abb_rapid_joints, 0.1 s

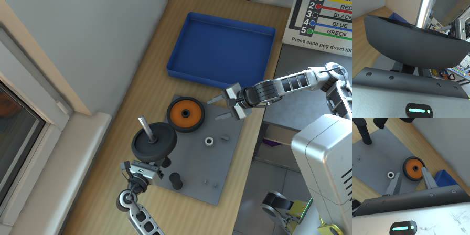R joints 68 53 -53 120 -117 72 -14, 506 -149 223, 63 36 -69, 77 -37 52, 52. L joints 55 25 -36 62 -64 71 -50, 590 74 181, 13 -97 -22, -91 -21 36, 32. Torso joints 326. Base. Camera 242 287 1246, 32 -30 -90, -81 -58 -9
T_ROB_R: MoveAbsJ [67.7,52.9,-53.4,120.0,-117.2,72.4,-14.0], vmax, fine, tool0;
T_ROB_R: g_MoveTo 51.8;
T_ROB_L: MoveAbsJ [55.5,25.3,-35.8,61.8,-64.4,70.7,-50.0], vmax, fine, tool0;
T_ROB_L: g_MoveTo 32.0;
Set_torso [325.6];
Set_base [0.0,0.0,0.0];

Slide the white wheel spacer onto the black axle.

T_ROB_R: MoveAbsJ [59.5,52.4,-53.3,118.9,-117.2,66.6,-4.9], vmax, fine, tool0;
T_ROB_L: MoveAbsJ [51.6,21.0,-32.5,57.5,-63.9,66.0,-65.3], vmax, fine, tool0;
T_ROB_L: g_MoveTo 0.4;
Set_base [-0.3,0.0,0.0];
